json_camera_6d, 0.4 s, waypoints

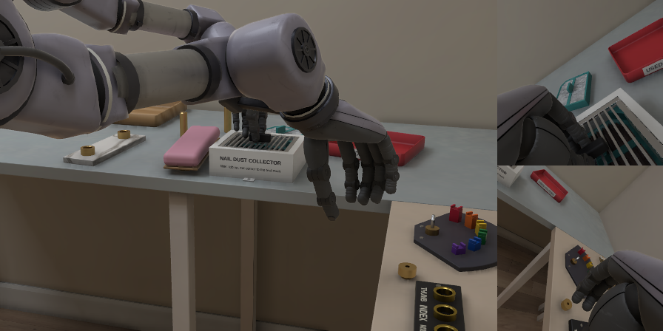R 115 42 766, 17 95 28, 64 -32 70, 37, tips 15 21 124, 23 73 126, 5 73 125, -13 73 122, -34 74 110. L 17 -66 1296, 8 93 36, -26 37 -89, 5, tips 15 -36 125, 21 -56 127, 5 -57 126, -11 -49 122, -29 -50 109. Base. Camera 395, 1 -96 -30
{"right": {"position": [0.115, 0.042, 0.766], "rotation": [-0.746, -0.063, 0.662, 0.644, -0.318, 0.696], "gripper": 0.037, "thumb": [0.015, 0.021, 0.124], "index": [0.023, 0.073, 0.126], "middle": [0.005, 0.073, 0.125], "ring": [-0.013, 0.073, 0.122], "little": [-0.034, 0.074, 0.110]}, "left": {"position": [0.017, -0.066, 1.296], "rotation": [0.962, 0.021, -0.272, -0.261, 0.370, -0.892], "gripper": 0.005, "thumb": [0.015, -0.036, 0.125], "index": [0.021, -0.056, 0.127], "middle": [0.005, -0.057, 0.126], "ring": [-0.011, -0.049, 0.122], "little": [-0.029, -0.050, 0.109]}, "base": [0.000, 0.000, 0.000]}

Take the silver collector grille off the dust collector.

{"right": {"position": [0.116, 0.042, 0.765], "rotation": [-0.746, -0.063, 0.662, 0.644, -0.318, 0.696], "gripper": 0.037, "thumb": [0.015, 0.021, 0.124], "index": [0.023, 0.073, 0.126], "middle": [0.005, 0.073, 0.125], "ring": [-0.013, 0.073, 0.122], "little": [-0.034, 0.074, 0.110]}, "left": {"position": [0.017, -0.070, 1.295], "rotation": [0.964, 0.019, -0.264, -0.252, 0.370, -0.894], "gripper": 0.000, "thumb": [0.019, -0.066, 0.112], "index": [0.019, -0.035, 0.118], "middle": [0.005, -0.047, 0.122], "ring": [-0.011, -0.048, 0.122], "little": [-0.028, -0.050, 0.109]}, "base": [0.000, 0.000, 0.000]}
